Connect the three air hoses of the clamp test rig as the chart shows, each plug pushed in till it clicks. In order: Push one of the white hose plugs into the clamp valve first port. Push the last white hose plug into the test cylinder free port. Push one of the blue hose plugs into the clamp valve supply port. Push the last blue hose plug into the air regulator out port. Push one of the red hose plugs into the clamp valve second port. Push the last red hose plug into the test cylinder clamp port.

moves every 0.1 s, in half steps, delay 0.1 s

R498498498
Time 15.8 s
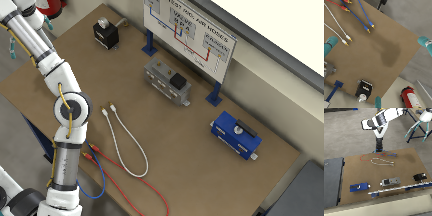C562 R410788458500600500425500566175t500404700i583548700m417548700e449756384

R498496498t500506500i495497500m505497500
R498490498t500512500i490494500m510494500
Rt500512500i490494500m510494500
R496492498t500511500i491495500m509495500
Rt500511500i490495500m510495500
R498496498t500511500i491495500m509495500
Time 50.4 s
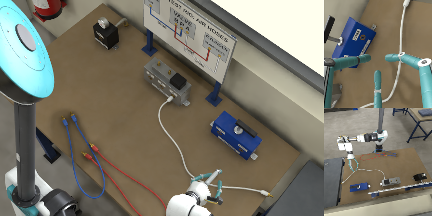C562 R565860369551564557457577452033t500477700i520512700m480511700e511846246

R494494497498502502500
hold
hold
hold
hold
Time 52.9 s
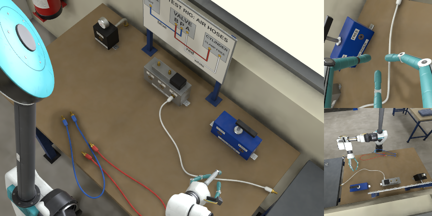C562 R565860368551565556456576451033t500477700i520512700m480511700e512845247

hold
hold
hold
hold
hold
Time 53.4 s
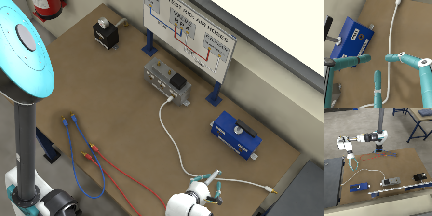C562 R565860368551565556456576451033t500477700i520512700m480511700e512845247

hold
hold
R504498502500506500500
R511498505500514500500
R527498509500530500500
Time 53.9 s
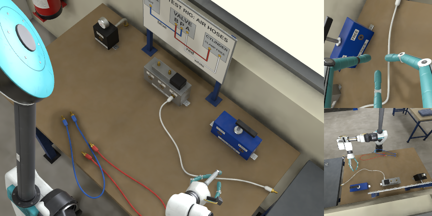C562 R565860368551565555455576452033t500477700i520512700m480511700e512845247

R539498511500544500500
R551498514500554500500
R559496515500560498500
R563496516500564498500
R562496518500566498500e565468607
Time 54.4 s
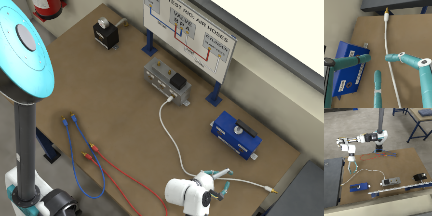C562 R577860370568566533441575472033t500477700i520512700m480511699e524840262

R564498518500566498500e559468612
R564496518498566498500e554468617
R564496518498566498500e548470619
R566498518500566498500
R568498518500566498500
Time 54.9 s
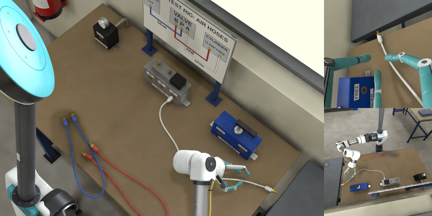C562 R592860371575566499434575501033t500477700i520512700m480511699e535834285

R567500516500564500500
R561508516500558500500e519478611
R553518513498550498500e510476596
R537532509498536498500e504478565
R522542505500524498500e501486538
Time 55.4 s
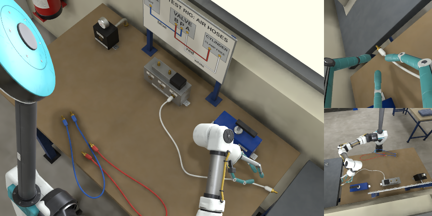C562 R604864372569566470439575526033t500477700i520512700m480511699e539829307

R510544501
R502536500
R498520500
hold
hold
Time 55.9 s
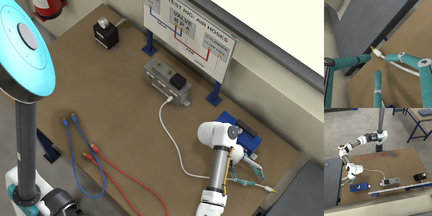C562 R606870372567566466441575530033t500477700i520512700m480511699e539829309

R498498500
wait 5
R498496500
hold
hold
R504500497t500501500i499499500m501500500
R511506491t500505499i493496498m507497498
R526516485t500502500i498499500m502499500
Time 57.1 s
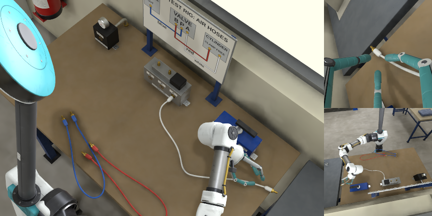C562 R607871372567566466441575529032t500478700i519511700m481511699e539829308

R535522480t500502499i498498499m502499499
R539528479t500506498i494496498m506496498
R535530480500500498500t500501500i499499500m501499500
R524530487t500503500i496498499m504497499
R513528492t500498502i502501502m498501502
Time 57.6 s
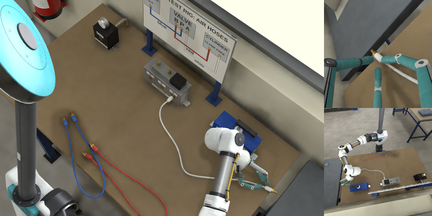C562 R614877368567566466441575530019t500483698i513507698m487508698e539832306

R507522495t500502501i498499501m501499501
R502516496t500503501m501500502
R500512498t500505500i496498500m503498500
R498512500t500505500i496498500m504498500
R496510500t500505500i496498500m504498500
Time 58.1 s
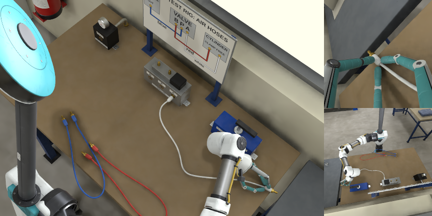C562 R616881367568565466442576530012t500487700i510506699m489506699e540834306

R496508500t500505500i496498500m504498500
R498508500t500501499i496498500m500501500
Rt500501499i495498500
R500508500t500507498i495499498m506498498
Rt500512497i491497496m510496497
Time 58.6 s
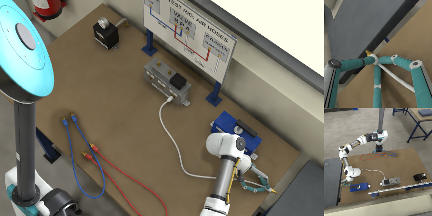C562 R615882367568565466442576530009t500486700i508502700m490504699e540834306

Rm510496497
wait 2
R498502498
R498496498
R498480498
R496462498
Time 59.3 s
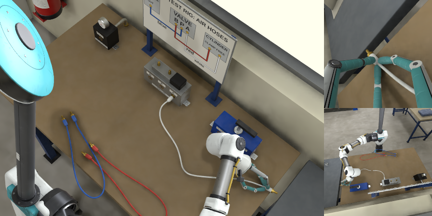C562 R616882367568565466442576529007t500489700i508503699m492505699e540834306

R486442496500494500500
R471428492498486498500t500504498i492497497m507496497
R445428485497470494500t500503499
R422434476497456492500
R403442468497444490500
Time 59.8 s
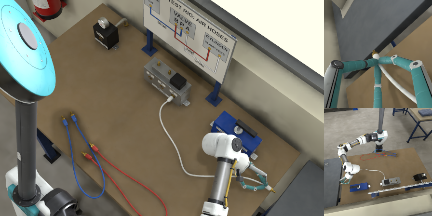C562 R609870366574563475440578520003t500495698i508503699m492504699e538832296

R392446464497438490500m508496497
R389450466497434488500t500504499i491496497m509495497
R391454468499434488500
R400464478499434488500
R412478491501434488500
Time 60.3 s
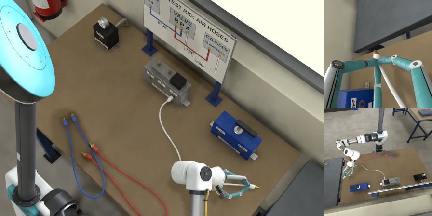C562 R589860362582556511444583493002t500495698i508503700m492504699e527838267

R430496510501432490500i490496496
R445510523503432490500
R454520533505432491500e424554412
R459524537507432491500e427552422
R467526538509434491500e435546438
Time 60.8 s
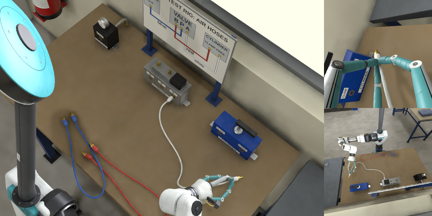C562 R577861367573551546458586472002t500495698i508503700m492504699e515846250

R475524539511440491500
R491528541509454493500
R507534543507468495500
R523536545504482497500
R529534542t500503499i492497497m508496497
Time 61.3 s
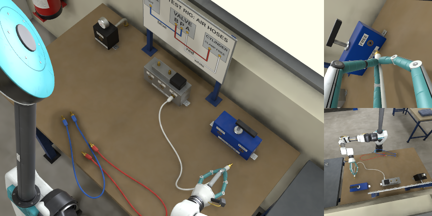C562 R574868378555544571474590464002t500495698i508503700m492504699e508851243

R526528535502496500500
R519520527
R510510515
hold
R498500502
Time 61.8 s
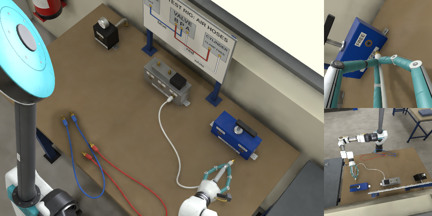C562 R578872383553544572474590465002t500495698i508503700m492504699e512849247

hold
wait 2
R500498502504498497500
R502498502509496493500
R507498505518492488500
R511498507524488483500
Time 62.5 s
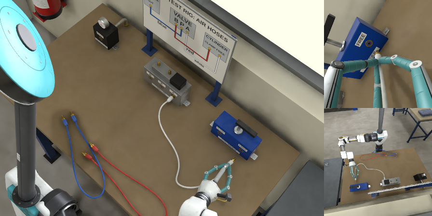C562 R579872384553541574476591467002t500495698i508503700m492504699e511850246

R513498510526488483500
R513500510526488483500
R513498512520492488500
R514498514513496492500
R514496520
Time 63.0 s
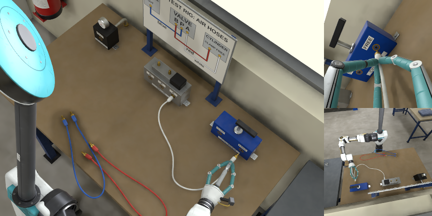C562 R582871386550523583488597481002t500495698i508503700m492504699e509850245

R511496522
R508498519
R504498513
R501498508
Ri491496497
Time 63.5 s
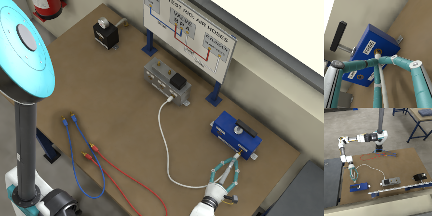C562 R585871389550520584489598482002t500495698i508503700m492504699e512849247

Rt500504499m509495497
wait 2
R494498503i490496496
R490498499
R483498492
R476498485e486510484
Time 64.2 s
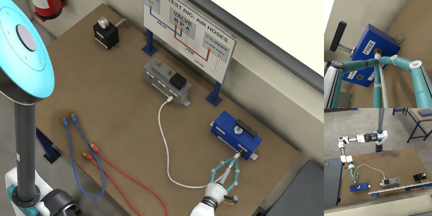C562 R585871389550520584489598483002t500495698i508503700m492504699e511849246

R472500482t500503499i491497497m508496497e482512480
R470504484e482512484
R473506491e486508486
R477506493
R484502498
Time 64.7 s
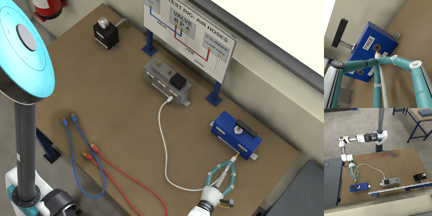C562 R581872385551520584489598483002t500495698i508503700m492504699e507852243

hold
hold
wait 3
R494498503
hold
R491498505
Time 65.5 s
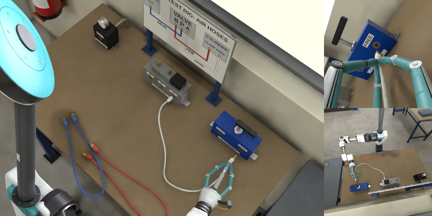C562 R580873385551520584489598483002t500495698i508503700m492504699e507852242

hold
R494498503
hold
hold
R500496504
R503492504
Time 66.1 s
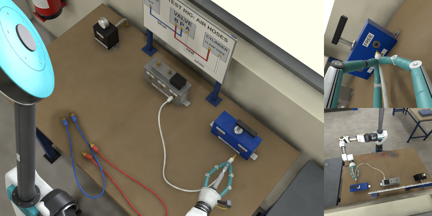C562 R579873385551520584489598482002t500495698i508503700m492504699e507852242

R509490509
R515490512
R514492516
R514494518
R512496518
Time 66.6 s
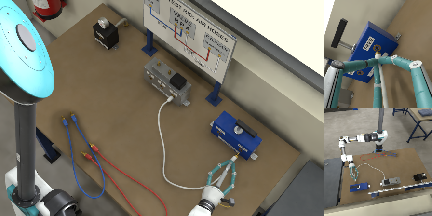C562 R583872387550521584489598482002t500495698i508503700m492504699e510851245

R510496517
R506496517
R504498513
hold
hold
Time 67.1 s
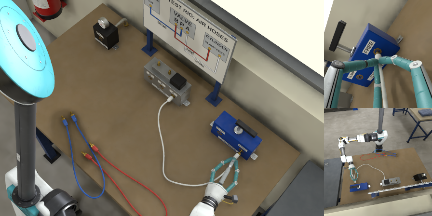C562 R585872390550520584489598483002t500495698i508503700m492504699e512850247

hold
R494496503
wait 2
R497498506t500504498i490496496m510495496
R501500510
R503500512500502500500
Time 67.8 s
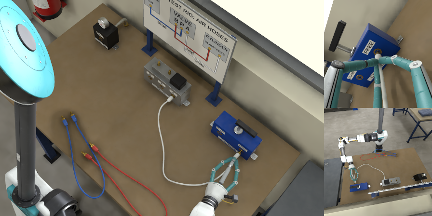C562 R585871390550520584489598483002t500495698i508503700m492504699e513850248

R504500515500504500500
R504498517500506500500
R506498519500506500500
R508498519
R510496517
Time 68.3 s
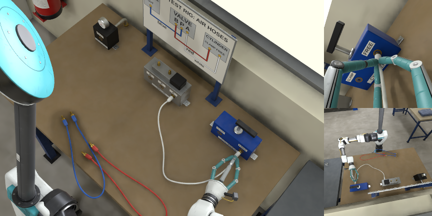C562 R586872392553521583489598483002t500495698i508503699m492504699e515849250

R513498522t500504499
R515498524
R519498527
R521498529
Rm510494498
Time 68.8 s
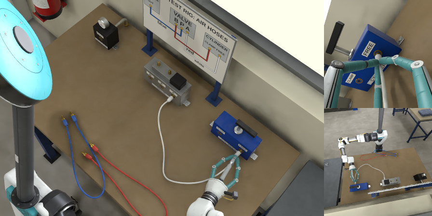C562 R587872393553521582488598483003t500496697i508505699m492505697e516849251

hold
hold
R519500525
R521500523
R523500523
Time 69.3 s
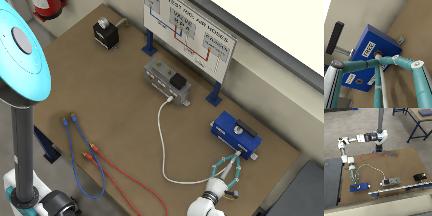C562 R587872393553521582488598483003t500497697i509505699m492506697e516848252

R526500521
hold
R518500518500502498500
hold
hold
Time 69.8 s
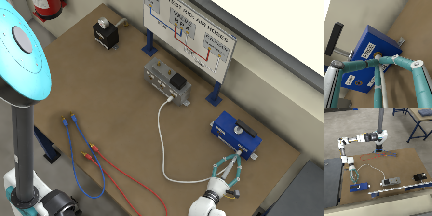C562 R588872394553521582488598482003t500496697i509504699m492505697e517848252

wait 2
R516500516t500501500i491495497m508495500
R512500514t500493501i499500499m500499501
R509500511t500484502i508505500m491505503
R503498506t500483502i511508501m488507503
R494494499500502500500t500489501i511508501m488508503
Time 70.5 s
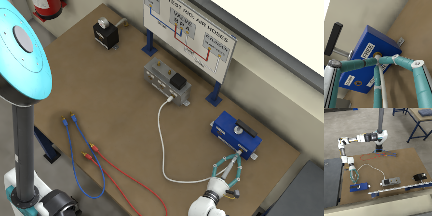C562 R589872395553521582488598482018t500484699i513507699m486507698e518848253

R480484485498502502500i505503500m495503500
R474468481491506507500m499501500
R474454485482510512500i499499500
R470434484474516517500m501499500
R460422485469516522500
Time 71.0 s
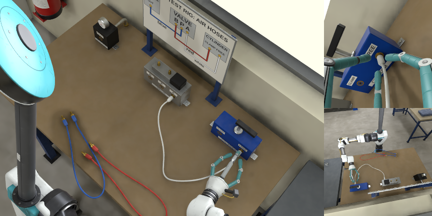C562 R587869393555526579485597479035t500477700i520512699m479512699e516848251

R438428492471510521500
R415444502474498517500
R389466515480486512500
R368482524487474508500
R355494531491466505500
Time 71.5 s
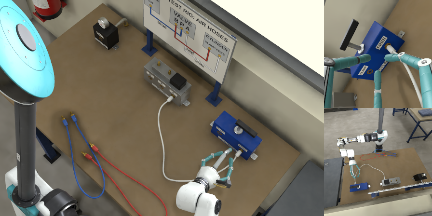C562 R571858392552548571472588461033t500477700i520511699m480511699e519844255

R349498534493462505500
R347500536494462503500
R346500538494462503500
R346502538494460503500
R346502538494460503500
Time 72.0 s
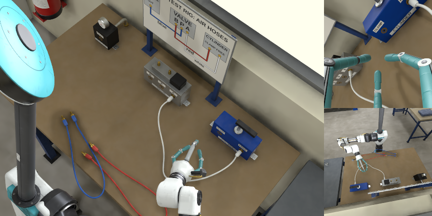C562 R540858399531553579481585451033t500477700i520511699m480511699e521843257

R347502536494460503500
R346500538494460501500
R346500538494460501500
R346500538494462501500
R346500539494462501500
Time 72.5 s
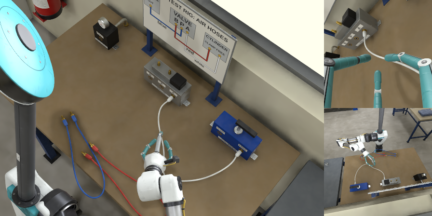C562 R510859406510556582494583444033t500477700i520511699m480511699e526839265

R344502539492462501500
R344502539492460501500
R344502539492460499500
R346502539494460499500
R346502539494462499500
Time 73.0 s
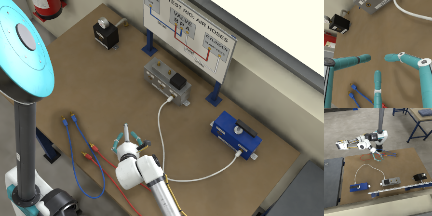C562 R474860415486561578511579440033t500477700i520511699m480511699e536829292

R344502539494462499500
R346502539494462499500
R354506538494464499500
R371516534496468500500
R402532524498476498500e466408566
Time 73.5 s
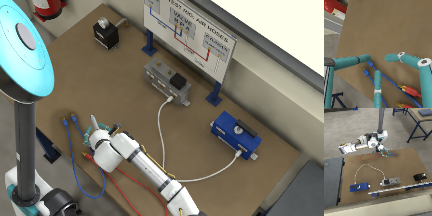C562 R443861423468565569528576441033t500477700i520511699m480511699e537821325

R434546514498484500500e466410528
R465546504e475432503
R484542500500496500500
R498528502500498500500
hold
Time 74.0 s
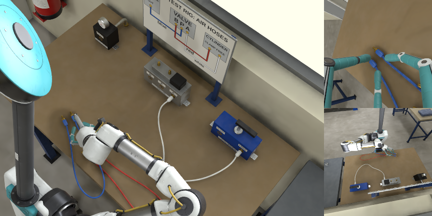C562 R432870425462566565533575443033t500477700i520511699m480511699e532809330

hold
R496500500
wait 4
R498500500
hold
hold
R493504505t500501500i499500500
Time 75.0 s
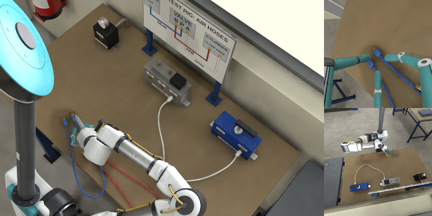C562 R432871425461566565534575443033t500477700i520511699m480511699e533809331

R488508513t500505499i494497499m506497499
R481518526t500502500i498499500m502499500
R475524537t500502500i498499500m502499500
R473530539t500506498i493496498m506497498
R476534533t500501500i498499500m501499500
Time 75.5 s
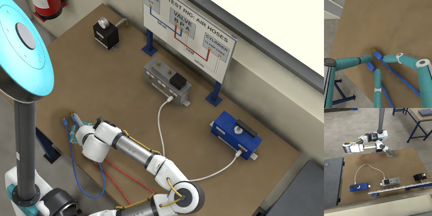C562 R429875430461566565534575443023t500482699i515509699m484509699e531810339

R483532524t500504499i494497498m506497498
R488530515t500499501i501500501m499501501e499516524
R493524507t500503501i498499501m502499501e501512512
R494518503t500502501e503512506
R494514501t500504501i497498501m502498501e503512504
